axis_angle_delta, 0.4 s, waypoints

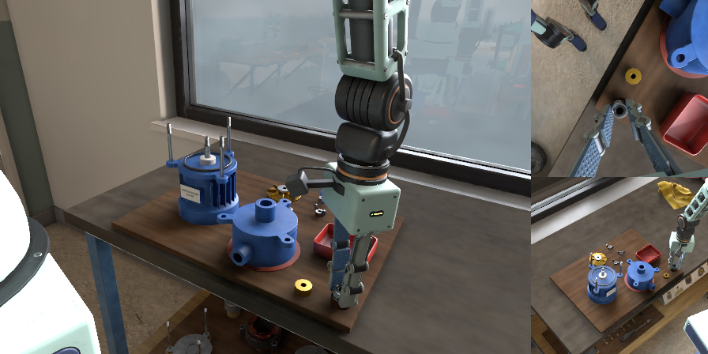R 452 -52 47, 1 0 -100, 48 88 1, 25. Base. Camera 58 -273 423, 64 64 -42, 72 -69 4

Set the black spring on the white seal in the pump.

position: 0.1 3.9 6.9; rotation: -0.07 -0.84 -0.54 0.1; gripper: 1.5
base: 0.0 0.0 0.0
